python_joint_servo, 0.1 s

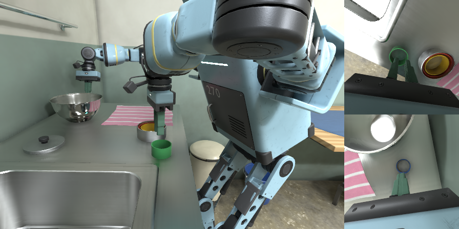R joints 118 52 -97 53 111 -83 -70, 609 -466 986, 10 29 -95, 93 -36 -1, 0. L joints 130 30 -103 122 100 -79 89, 377 93 989, 0 1 -100, -1 -100 -1, 17. Torso joints 438. Base. Camera 516 580 1205, -33 -89 -32, -94 34 3
right.servo_j([2.057, 0.915, -1.701, 0.926, 1.941, -1.446, -1.218])
right.gripper.move(0.000)
left.servo_j([2.265, 0.523, -1.804, 2.134, 1.746, -1.376, 1.554])
left.gripper.move(0.017)
torso.move(0.438)
base.move(0.000, 0.000, 0.000)

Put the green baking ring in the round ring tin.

right.servo_j([2.058, 0.916, -1.702, 0.931, 1.936, -1.441, -1.213])
left.servo_j([2.264, 0.524, -1.804, 2.133, 1.747, -1.376, 1.553])
